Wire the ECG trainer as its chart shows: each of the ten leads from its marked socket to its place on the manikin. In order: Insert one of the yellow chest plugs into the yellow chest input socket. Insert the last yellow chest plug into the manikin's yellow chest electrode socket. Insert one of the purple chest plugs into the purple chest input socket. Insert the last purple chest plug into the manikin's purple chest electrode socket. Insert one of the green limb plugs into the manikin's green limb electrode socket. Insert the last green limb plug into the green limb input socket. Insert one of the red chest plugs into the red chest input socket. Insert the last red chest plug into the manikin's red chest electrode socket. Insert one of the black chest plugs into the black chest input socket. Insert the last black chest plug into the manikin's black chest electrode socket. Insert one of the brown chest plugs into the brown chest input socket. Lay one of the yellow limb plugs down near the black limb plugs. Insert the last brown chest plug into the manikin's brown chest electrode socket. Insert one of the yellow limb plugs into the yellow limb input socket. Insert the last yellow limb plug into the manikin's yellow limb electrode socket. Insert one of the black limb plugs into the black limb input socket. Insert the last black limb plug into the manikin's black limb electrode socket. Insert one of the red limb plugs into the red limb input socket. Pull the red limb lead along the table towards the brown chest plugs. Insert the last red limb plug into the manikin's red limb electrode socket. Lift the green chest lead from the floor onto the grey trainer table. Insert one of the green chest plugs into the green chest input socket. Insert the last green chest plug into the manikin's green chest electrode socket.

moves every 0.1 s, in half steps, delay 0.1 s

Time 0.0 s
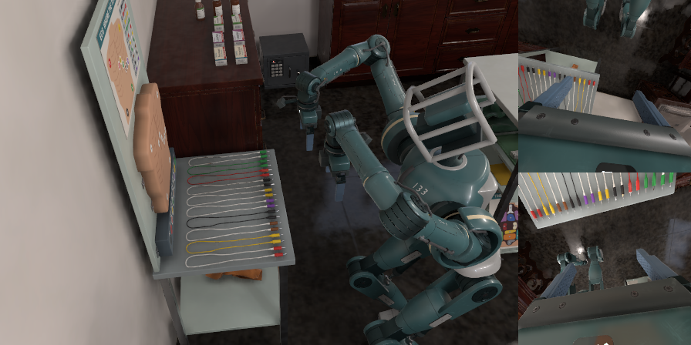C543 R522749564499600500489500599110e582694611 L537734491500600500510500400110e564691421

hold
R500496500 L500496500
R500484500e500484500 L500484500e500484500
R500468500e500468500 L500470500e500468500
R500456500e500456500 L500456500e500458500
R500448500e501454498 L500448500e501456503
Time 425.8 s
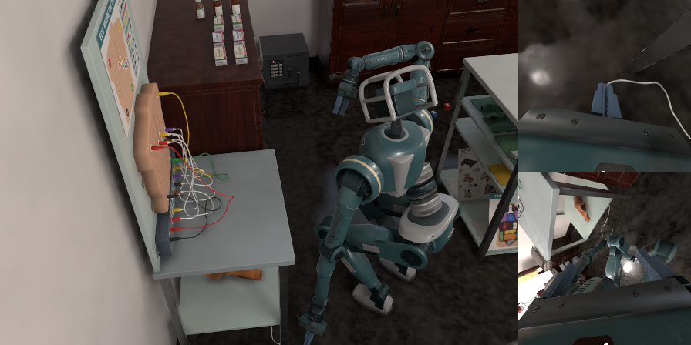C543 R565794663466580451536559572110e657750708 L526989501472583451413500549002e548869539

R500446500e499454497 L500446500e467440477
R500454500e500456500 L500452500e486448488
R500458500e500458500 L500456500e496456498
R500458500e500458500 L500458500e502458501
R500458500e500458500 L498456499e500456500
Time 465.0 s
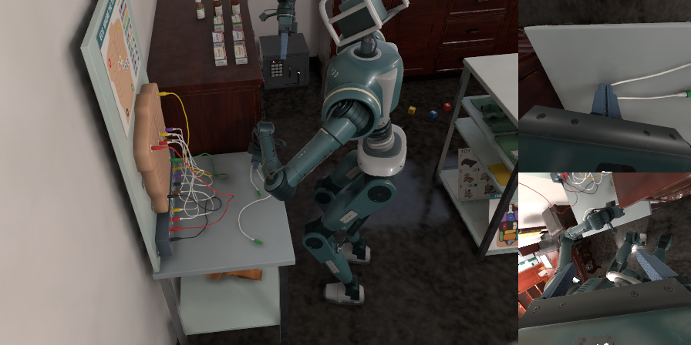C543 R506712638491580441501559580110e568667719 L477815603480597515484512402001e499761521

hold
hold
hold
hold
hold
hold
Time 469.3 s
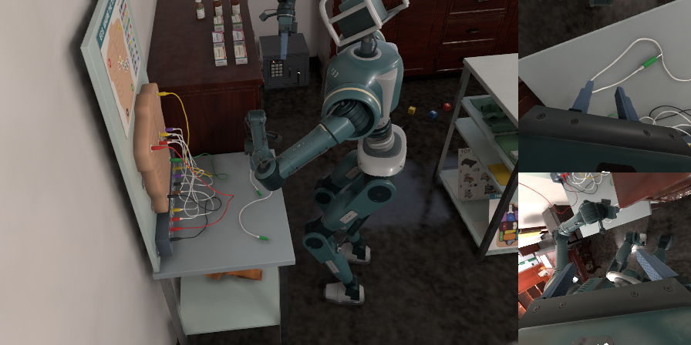C543 R506712638491580441501559580110e568667719 L479806588506596474440483422040e488749528

L506502429452556440500e452414556
L505510436461548443500e467436557
L503518444469538449500e479460556
L502524461481524466500e488482546
L501524480490512484500e496496525
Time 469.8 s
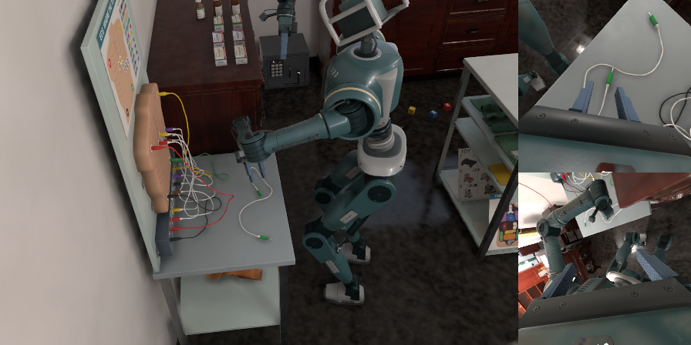C543 R506712638491580441501559580110e568668719 L480809573528575440411497455040e480734541

L500516491
hold
L500502500500500500500
hold
hold
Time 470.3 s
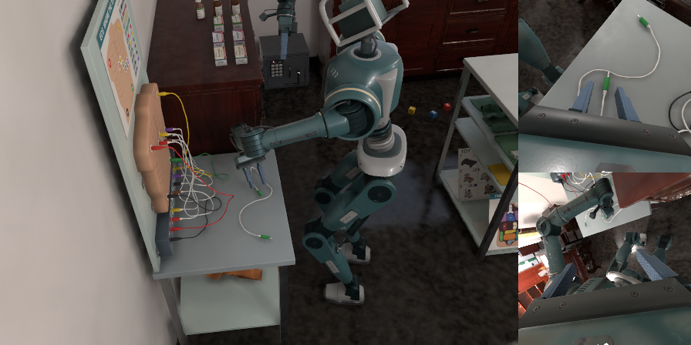C543 R506712638491580441501559580110e568668719 L480811571529572437409500458040e480735542

hold
hold
hold
L501502489500500500479
L503504481500502500500
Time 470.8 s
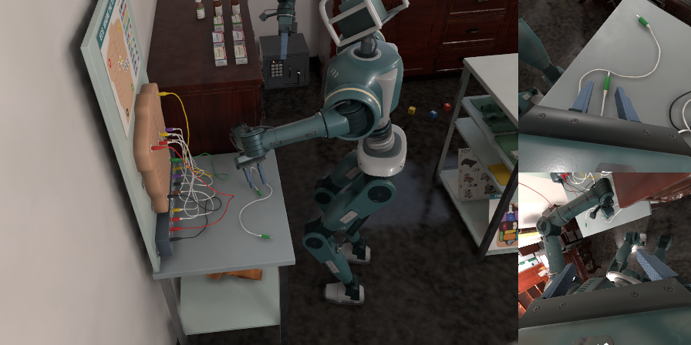C543 R506712638491580441501559580110e568668719 L480811571529572437409500458036e480735542

L503508481
L500510487500502500500
L501514489
L503518490
L504518493
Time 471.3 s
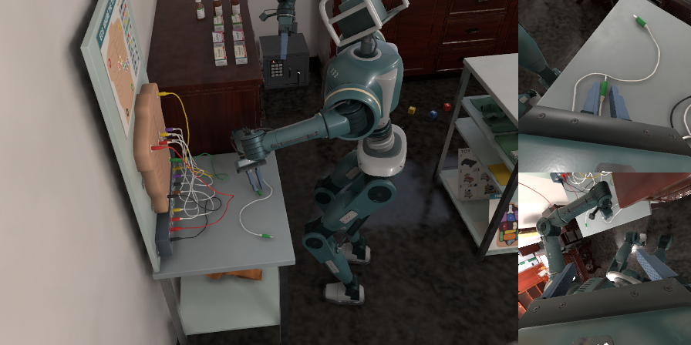C543 R506712638491580441501559580110e568668719 L481814567528572437409500459019e480736539

L501516498
hold
hold
L500502500
hold
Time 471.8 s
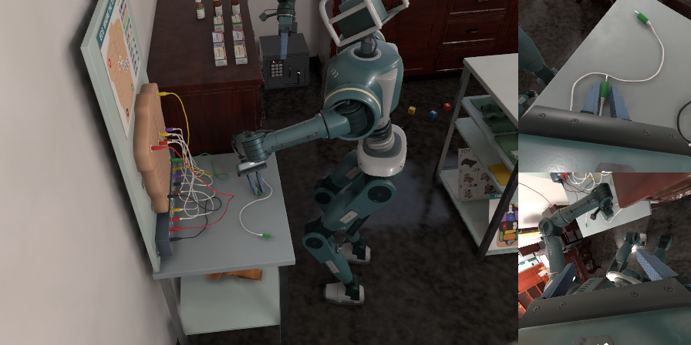C543 R506712638491580441501559580110e568668719 L481817567529572437409500459019e481737540

hold
hold
L500502500500500500481
hold
hold
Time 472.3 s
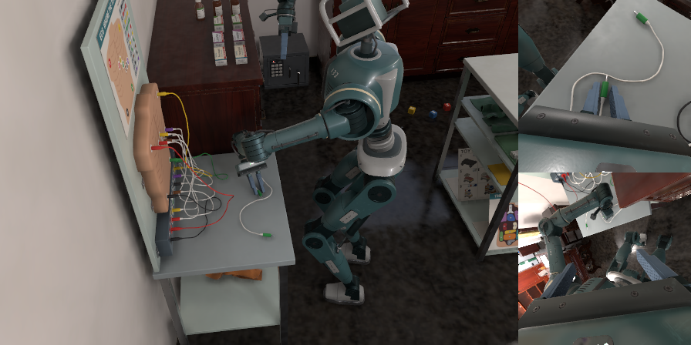C543 R506712638491580441501559580110e568668719 L481817567529572436409501459013e481737540

hold
L500490500
L498472499
L496438500504504500500
L489400499510514498500e487416471
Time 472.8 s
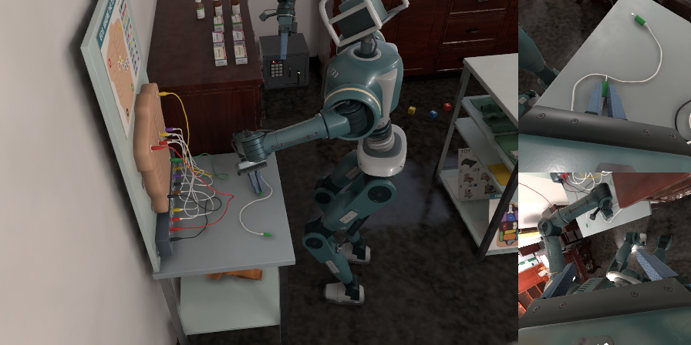C543 R506712638491580441501559580110e568668719 L481813567528572437409500460011e480733537

L482380496519530498500e491394460
L473380491526546497500e503402439
L466400483531564495500e517420426
L460420478530582497500
L454444475526592502500
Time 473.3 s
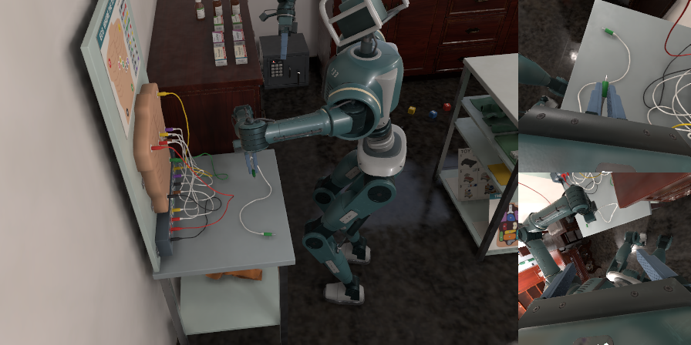C543 R506711638491580441501560580110e568667720 L473783563502586449401507509011e482710521

L453470474519594507500
L446492473513596511500
L443510472503598517500
L438526472494594521500
L432540471487588527500
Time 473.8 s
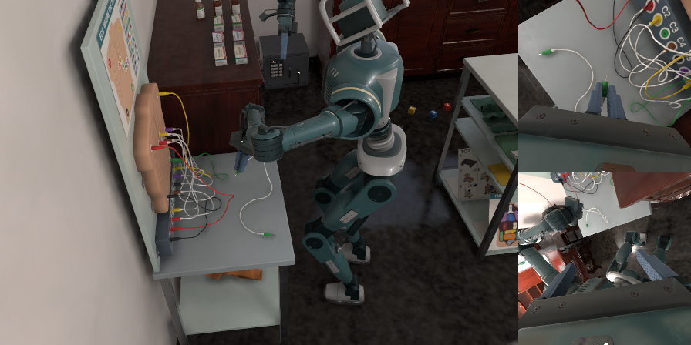C543 R506712638491580441501560580110e568667720 L459782557458587475443496582011e494708500

L420556472484576528500
L407570472482564527500
L396572475487544522500
L388566478493524514500
L386552481496512507500
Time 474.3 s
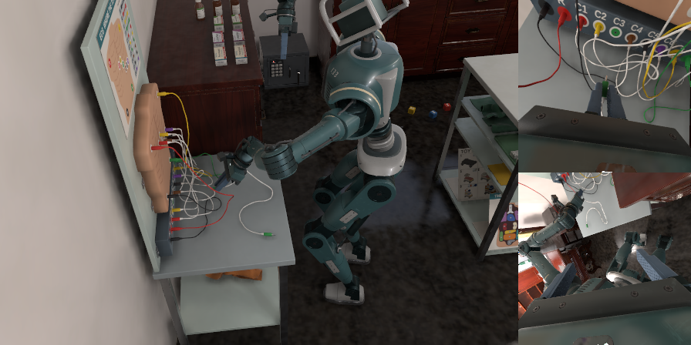C543 R506711638491580441501559580110e568667720 L437797551434575492488499599011e496716497

L395532486
L415516491
L445506495
L470502498
hold
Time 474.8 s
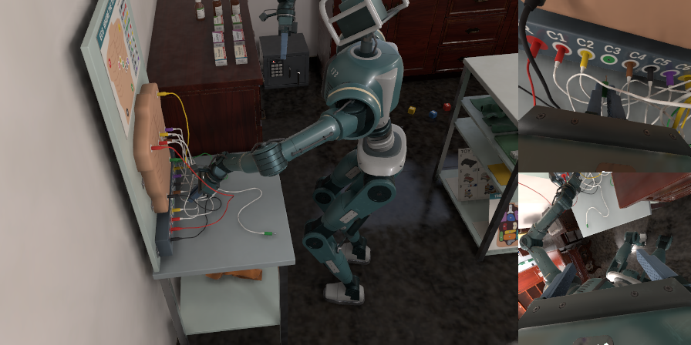C543 R506712638491580441501559580110e568667719 L416803548432573494491500600011e491718504

hold
hold
hold
hold
hold
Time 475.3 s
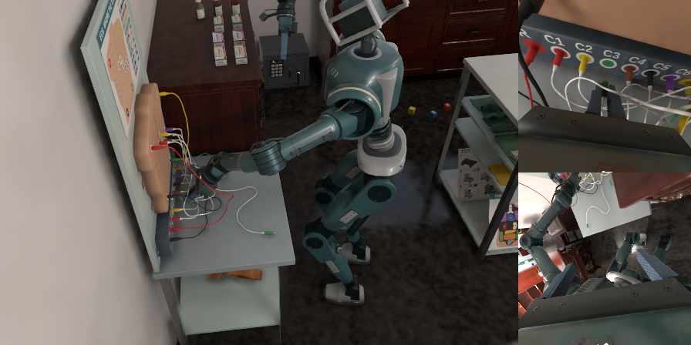C543 R506712638491580441501559580110e568667719 L415803548432573494491500600011e490718504

hold
hold
hold
hold
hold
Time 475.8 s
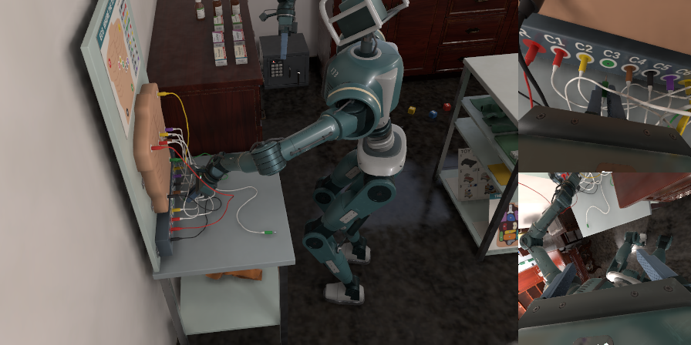C543 R506712638491580441501559580110e568667719 L415803548432573494491500600011e490718504

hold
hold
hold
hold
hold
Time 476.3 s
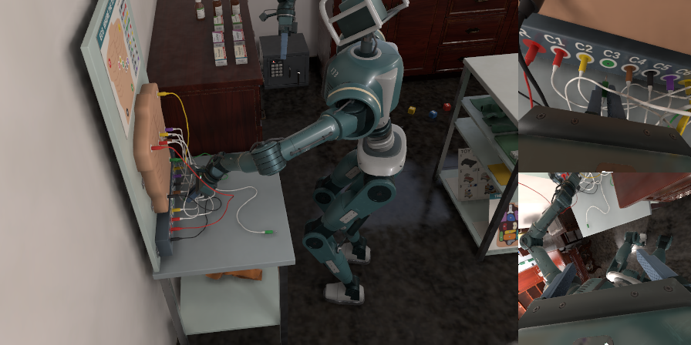C543 R506712638491580441501559580110e568667719 L415803548432573494491500600011e490718504

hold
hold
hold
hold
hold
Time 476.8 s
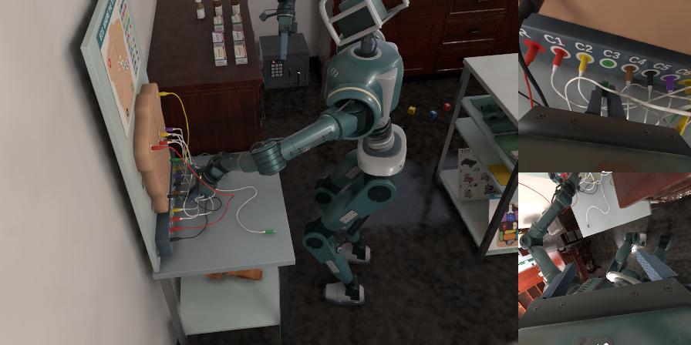C543 R506712638491580441501559580110e568667719 L415803548432573494491500600011e490718504

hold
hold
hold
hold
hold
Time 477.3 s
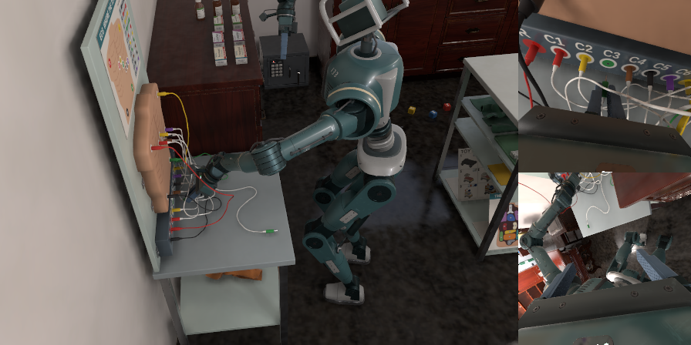C543 R506712638491580441501559580110e568667719 L415803548432573494491500600011e490718504

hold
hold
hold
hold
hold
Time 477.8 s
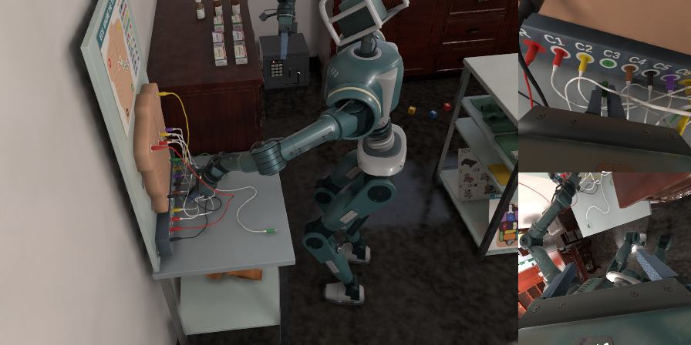C543 R506712638491580441501559580110e568667719 L415803548432573494491500600011e490718504

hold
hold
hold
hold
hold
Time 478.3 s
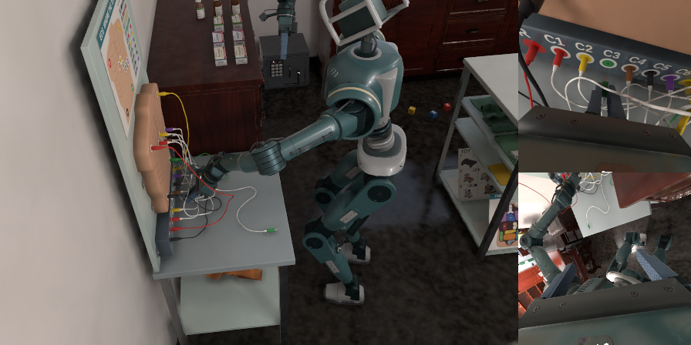C543 R506712638491580441501559580110e568667719 L415803548432573494491500600011e490718504

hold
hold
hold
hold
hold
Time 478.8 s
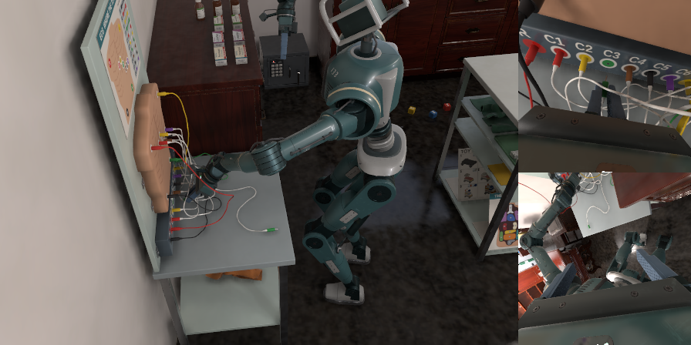C543 R506712638491580441501559580110e568667719 L415803548432573494491500600011e490718504

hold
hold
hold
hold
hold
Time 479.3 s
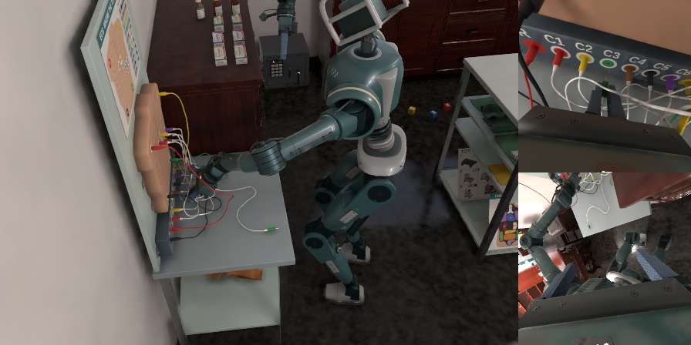C543 R506712638491580441501559580110e568667719 L415803548432573494491500600011e490718504

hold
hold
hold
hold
L498500499
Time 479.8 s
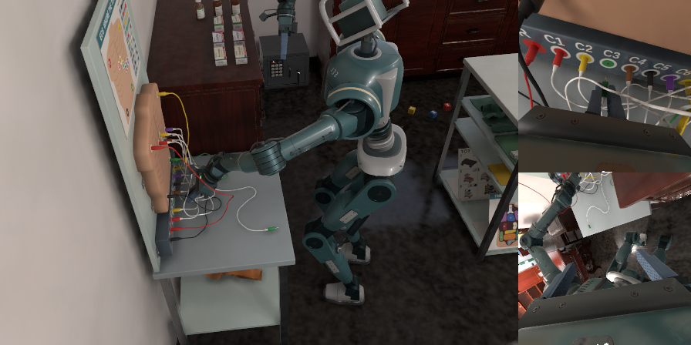C543 R506712638491580441501559580110e568667719 L415803548432573494491500600011e490718504

L494500499
L490502497
L490502497
L490502497
L489500499
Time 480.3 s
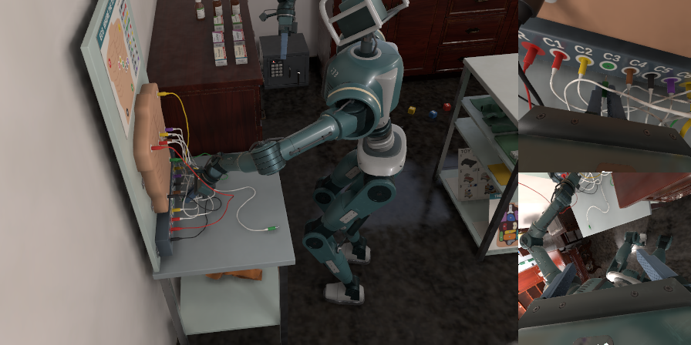C543 R506712638491580441501559580110e568667719 L413803548432573494491500600011e490719505

L489500499
L489500499
L489500499
L489500499
L489500499
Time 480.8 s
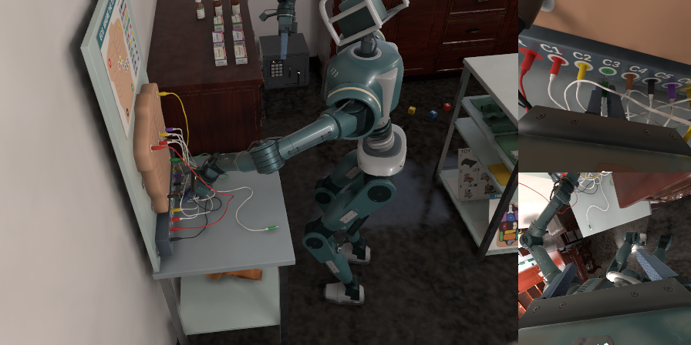C543 R506712638491580441501559580110e568667719 L410803548433574494491500600011e489719507

L490500497
L489500499
L489500499
L489500499
L487500498
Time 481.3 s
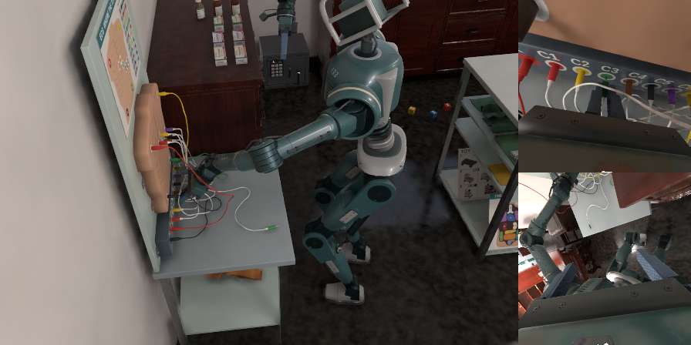C543 R506711638491580441501559580110e568667719 L407803548433574494490500600011e488719508

L486500497
L484500496
L484500496
L481500497
L478500496e498514504
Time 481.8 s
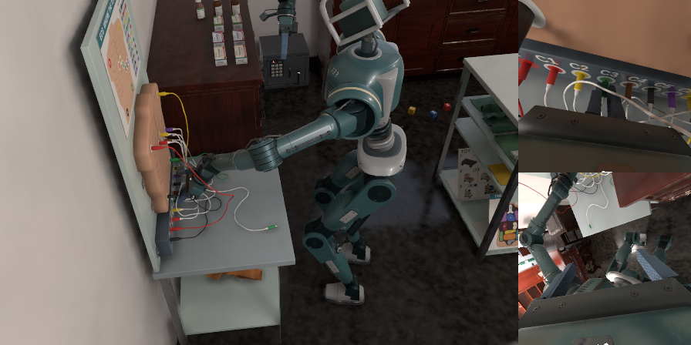C543 R506711638491580441501559580110e568667719 L406803547433574494491500600011e488719509

L475500496e498518504
L479498496
L479498496500498504500
L482498496
L486498497
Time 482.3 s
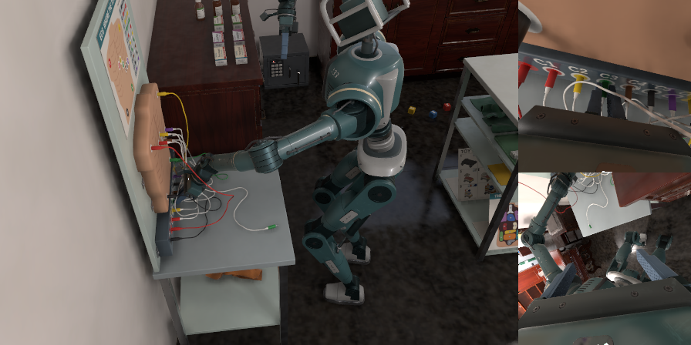C543 R506711638491580441501559580110e568668719 L405804547434575493490500599011e488721509

L492498498500500504500
L496498498
L500498500
L500498500
hold
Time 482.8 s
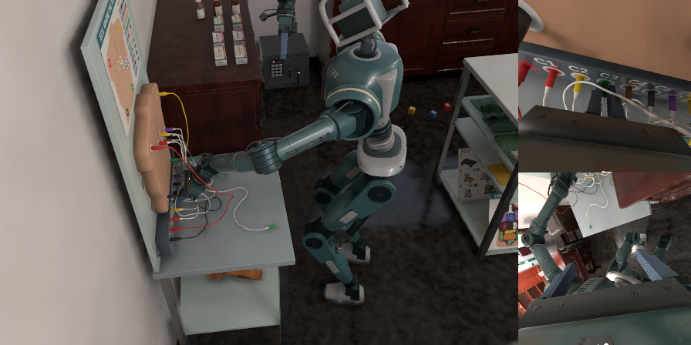C543 R506712638491580441501559580110e568668719 L405804547433574493490500599011e488721508

hold
hold
hold
hold
hold
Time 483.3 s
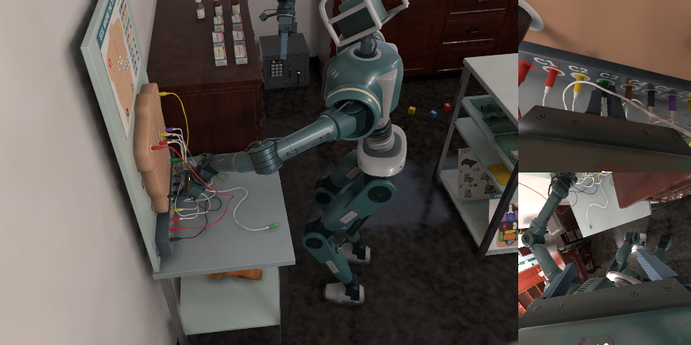C543 R506712638491580441501559580110e568668719 L405804547433574493490500600011e488721508

hold
hold
hold
hold
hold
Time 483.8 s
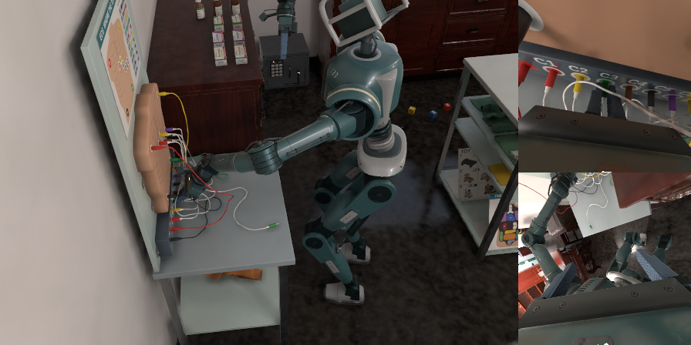C543 R506712638491580441501559580110e568668719 L405804547433574493490500600011e488721508

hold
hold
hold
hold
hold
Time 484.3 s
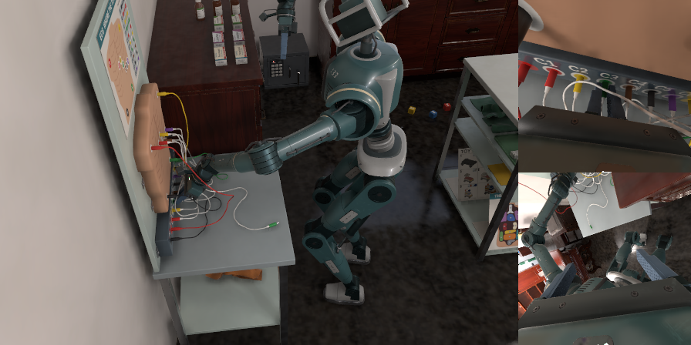C543 R506712638491580441501559580110e568668719 L405804547433574493490500600011e488721508

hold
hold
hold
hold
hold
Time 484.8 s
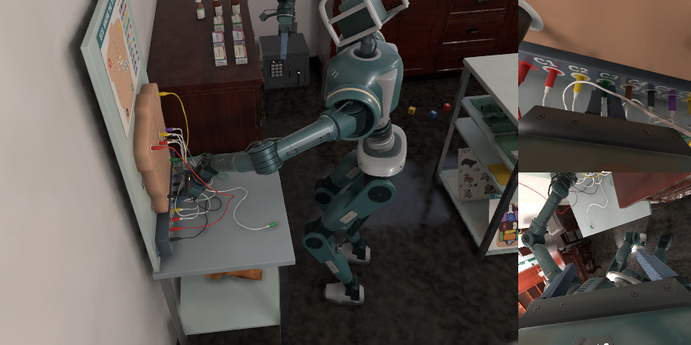C543 R506712638491580441501559580110e568668719 L405804547433574493490500600011e488721508

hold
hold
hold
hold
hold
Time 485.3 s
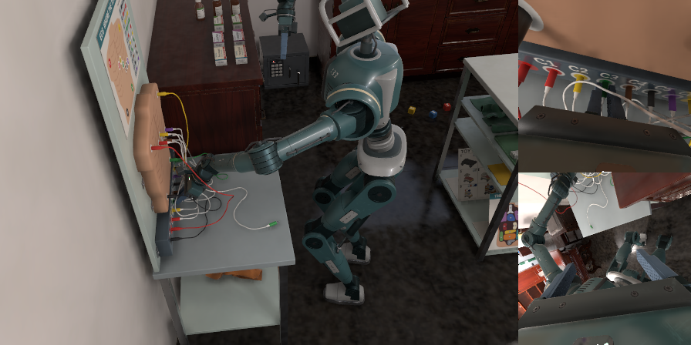C543 R506712638491580441501559580110e568668719 L405804547433574493490500600011e488721508

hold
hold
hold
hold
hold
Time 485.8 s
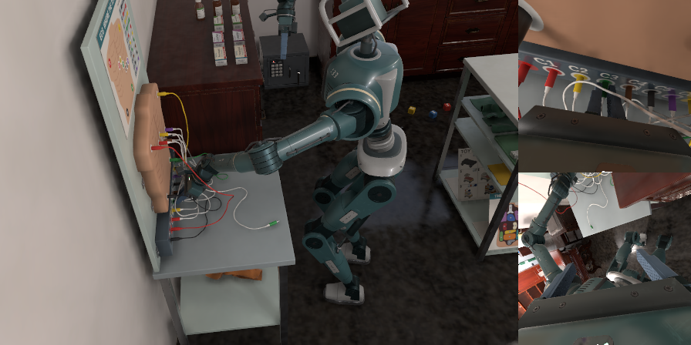C543 R506712638491580441501559580110e568668719 L405804547433574493490500600011e488721508

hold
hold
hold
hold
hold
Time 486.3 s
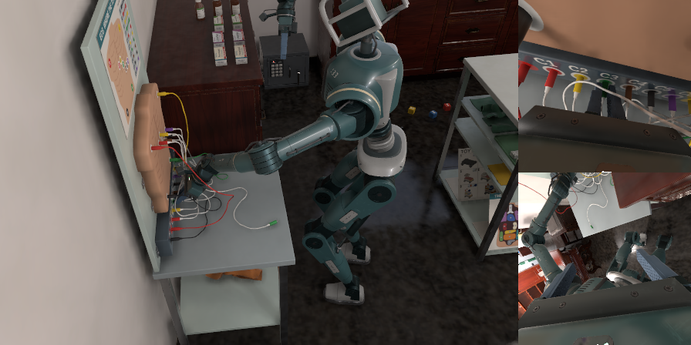C543 R506712638491580441501559580110e568668719 L405804547433574493490500600011e488721508

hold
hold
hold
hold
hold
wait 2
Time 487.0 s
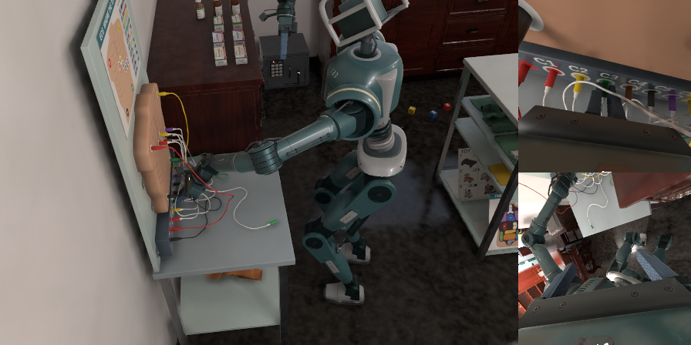C543 R506712638491580441501559580110e568668719 L405804547433574493490500600011e488721508

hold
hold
L501498498500500500510
L501498498500500500508
hold
hold
